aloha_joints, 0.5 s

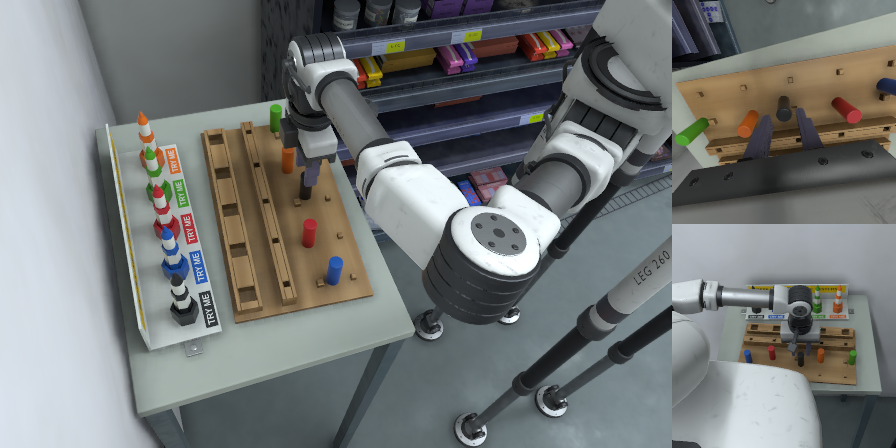R joints -39 102 90 126 80 83 91, 596 -160 79, 0 0 -100, -5 100 0, 34. Torso joints 637. Base. Camera 787 392 776, -25 -52 -82, -95 28 11
[-0.680, 1.778, 1.575, 2.191, 1.401, 1.451, 1.593, 0.31, 0.637, 0.000, 0.000, 0.000]

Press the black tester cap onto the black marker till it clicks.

[-0.667, 1.739, 1.656, 2.198, 1.481, 1.407, 1.576, 0.11, 0.637, 0.000, 0.000, 0.000]
